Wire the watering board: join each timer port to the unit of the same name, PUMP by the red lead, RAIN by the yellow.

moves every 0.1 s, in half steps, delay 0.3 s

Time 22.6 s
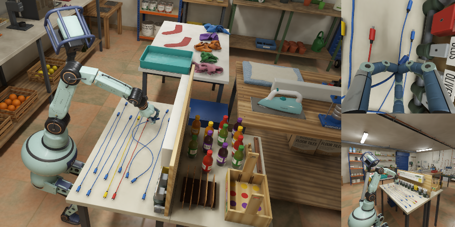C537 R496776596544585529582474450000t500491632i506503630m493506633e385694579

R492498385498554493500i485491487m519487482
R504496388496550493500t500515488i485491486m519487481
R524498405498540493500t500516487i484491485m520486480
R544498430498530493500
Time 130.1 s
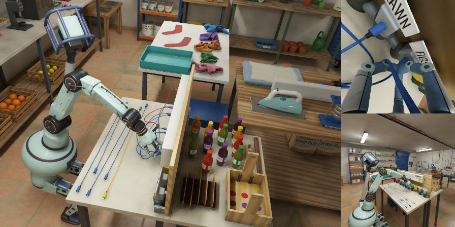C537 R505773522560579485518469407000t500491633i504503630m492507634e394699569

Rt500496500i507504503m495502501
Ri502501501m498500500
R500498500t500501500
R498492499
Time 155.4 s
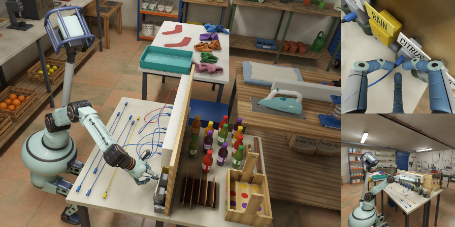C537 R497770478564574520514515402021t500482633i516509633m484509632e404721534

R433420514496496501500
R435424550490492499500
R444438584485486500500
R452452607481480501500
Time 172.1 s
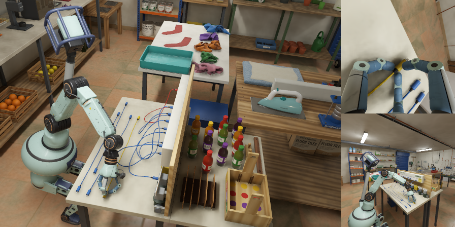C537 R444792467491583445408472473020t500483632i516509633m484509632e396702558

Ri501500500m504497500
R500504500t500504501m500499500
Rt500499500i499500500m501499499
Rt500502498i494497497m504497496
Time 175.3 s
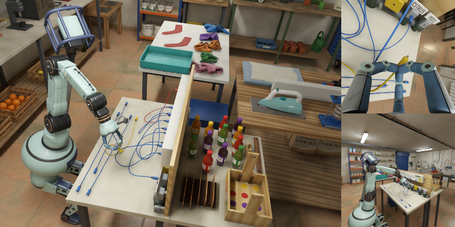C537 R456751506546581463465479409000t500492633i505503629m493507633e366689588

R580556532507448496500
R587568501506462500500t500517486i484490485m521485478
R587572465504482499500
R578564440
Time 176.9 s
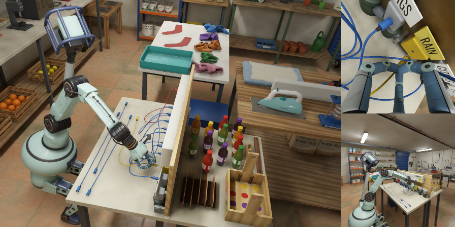C537 R495774502560580497518483403000t500492633i505504630m493507634e396702560

hold
hold
hold
hold
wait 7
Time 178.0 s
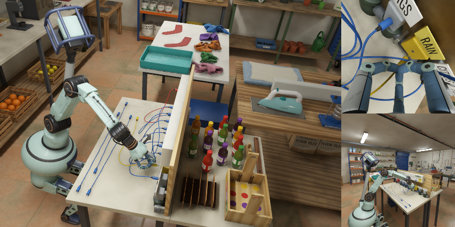C537 R495774502560580497518483403000t500492634i505503630m493507634e396702560

hold
hold
hold
hold
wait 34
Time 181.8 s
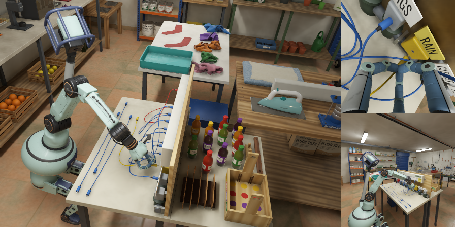C537 R495774502560580497518483403000t500492634i506503630m493507634e396702560

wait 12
R513498500500504500500
R524496497500508500500
R526498497500506500500
R521500498
R520500497
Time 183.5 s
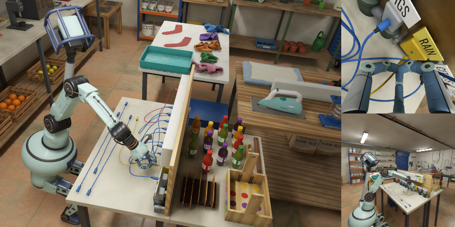C537 R497774502560580496516483403000t500492634i506503630m493507634e396702560

R522502496t500515488i487492488m518486481
R526502495t500516487i485491487m520485479
R529502494t500518486i483490485m522484477
R524500497
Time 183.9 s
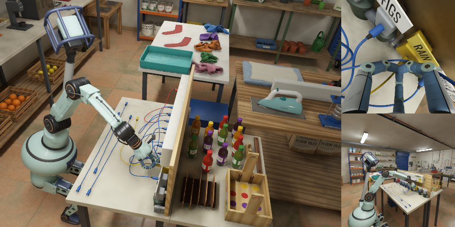C537 R500773501560580495514483402000t500492633i505503630m493507634e398704558

R522500496m522485477
R513500500
R502502501
R502502501
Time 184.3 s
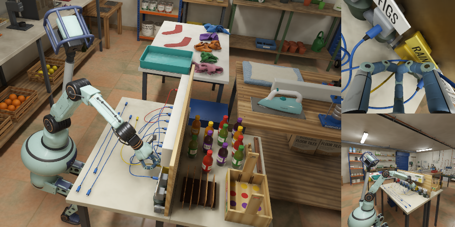C537 R502774501560580495514483402000t500491633i505503629m493506634e400705557

hold
hold
Rt500516487i485492487m519486479
Rt500506493i495497494m509492488
Rt500495498i506503501m496499496
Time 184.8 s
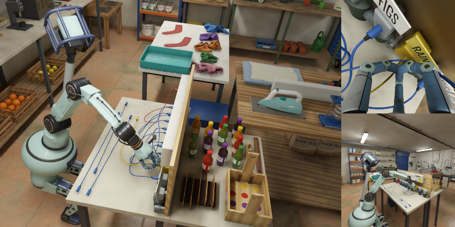C537 R502773501560580495514483402000t500492633i505503630m493507634e399704558

Rt500490500i510506503m491502498
Rt500491501i512507505m490503500
Rt500494501i511507505m492503501
Ri509506503m497501501
R500500500
R498496499m501500500
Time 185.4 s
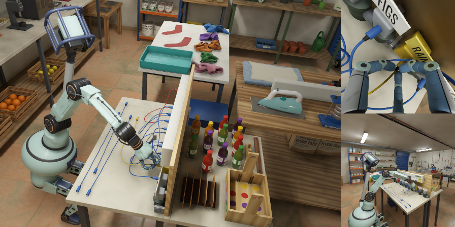C537 R502774501560580495514483402010t500485632i509505629m489507631e399704558

R498490499
R495482496i501500501
R493472496i499499500
R484462497i496497499
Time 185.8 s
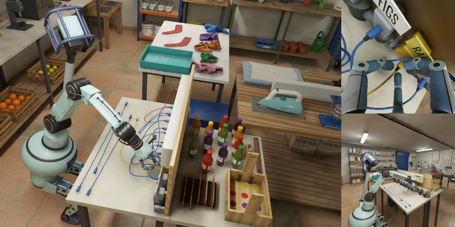C537 R502773501560580495514483402023t500482633i519511633m484509633e399704558

R473456500
R457442504
R442424506i498499499
R432410505
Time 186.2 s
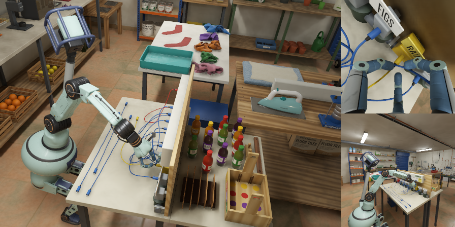C537 R500768501560580495514483402023t500482633i519511634m484509633e397703559

R429406506i498499500
R430416517499498502500i499500500
R429432535498494501500
R438464563497486503500i501500500
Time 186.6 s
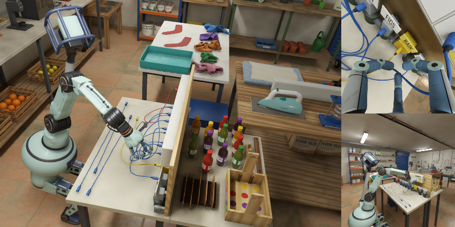C537 R488752502560580495514483402020t500482633i516509632m484509633e388697565

R449500589494474507500
R463526604493464508500i501500500
R472536609493458508500
R478540610493452508500
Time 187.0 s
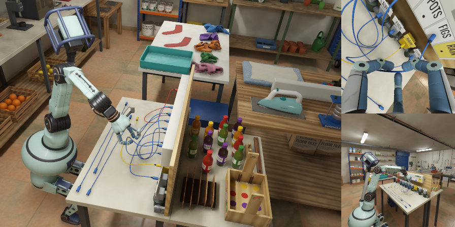C537 R473737509560580496519481404020t500482633i515509632m484509633e378691576

R482542611492448506500
R487542609493446504500
R492540606495444503500
R495540603495442503500
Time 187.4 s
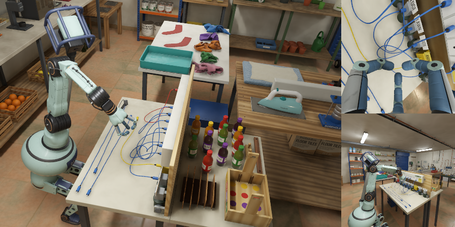C537 R465744533555583508548477415020t500482633i516509632m484509633e368689586

R498538598496442501500
R503538597498442499500
R505540597501442498500
R507540596501442496500
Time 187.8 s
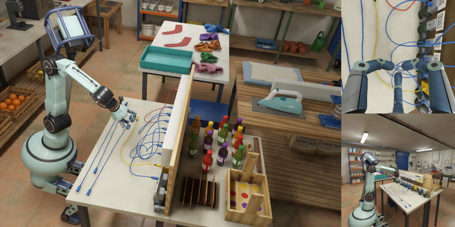C537 R463753557546585525578474443020t500482633i516509632m484509633e362688588

R509540597501442496500
R513544598502442499500
R517550599504444499500
R519556591506448500500
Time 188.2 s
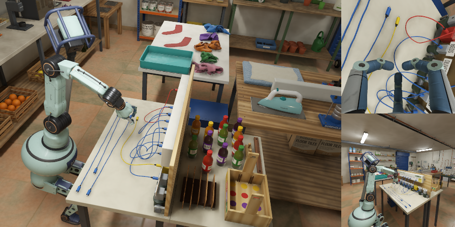C537 R463762578533585541594472482020t500482633i516509632m484509633e364688584

R519558577506456500500
R515554556506470502500
R509542532503484503500
R504526514502492501500
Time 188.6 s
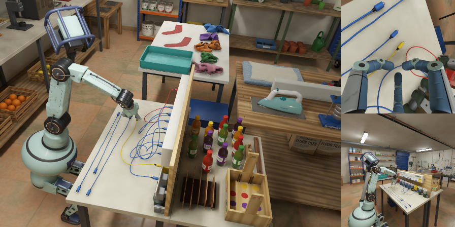C537 R465772600514584552593471522020t500482633i516509632m484509633e376691580

hold
R500502500500500500500
hold
R500500500
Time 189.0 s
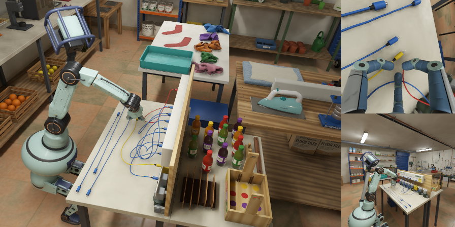C537 R467781608504583556589472536020t500482633i516509632m484509633e386694579

R500506506
R501518519
R500530527500502500500
R501538523
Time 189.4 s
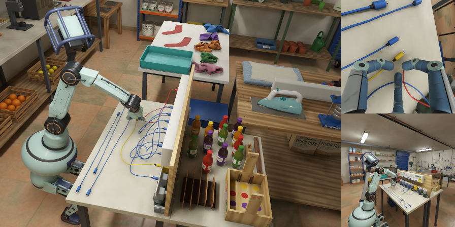C537 R467782608504583556589472536020t500482633i516509632m484509633e386694579

R499536516
R500530506
R500520500
hold
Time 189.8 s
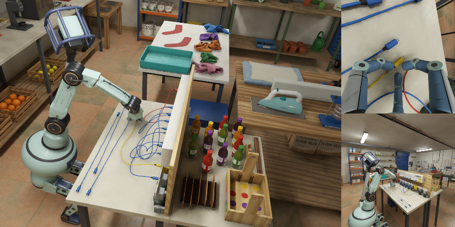C537 R467788613504583555589472535020t500482633i516509632m484509633e389695579

R500504500
Rt500505500i496498500m504497500
hold
Ri496498500m504497500
Rt500504500i500501500m504497500
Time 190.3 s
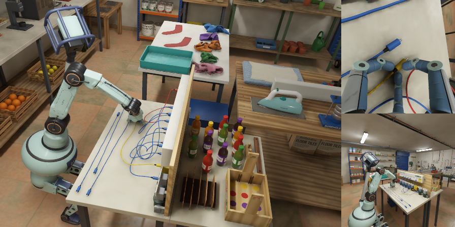C537 R467792614504583556589472535020t500482632i516509632m484510633e390696579

Rt500499500m504497500
Rt500499500i499500500m501500500
Rt500502498i494496497m505497496
Rt500503498m504498496
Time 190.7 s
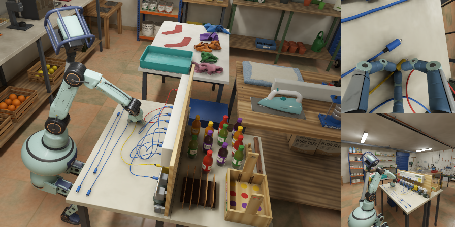C537 R467792614505583556589472535012t500487632i514508633m489507633e390696579

hold
Ri497499499
R500496500i499500501
R500486500
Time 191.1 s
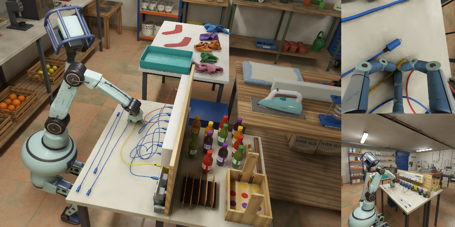C537 R467792614505583556589472535011t500486632i513508632m490506633e390696579

R500476492t500503498i499499501m503497498
R499470475t500504498i498499499m503496498
R498462466i497498498m504495497
R496454470t500505498i496498498m505495497
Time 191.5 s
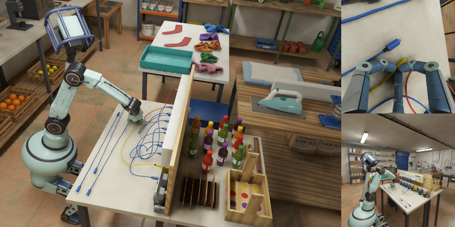C537 R467791614505583556589472535007t500488631i510506631m491506631e390695579

R497464480i495497496m507496495
R498482491t500506497i494497497
Rt500506496i495497497m508494493
Rt500507496m509493493
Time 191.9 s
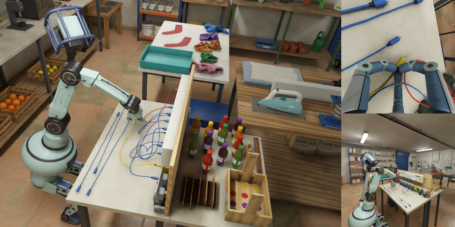C537 R467783608505583556589472535005t500489632i509505630m491505632e386694579

Ri495497497m510493493
R490492493t500508495i494497496m511492491
R471474477
R450460452t500510494i492496495m512491490
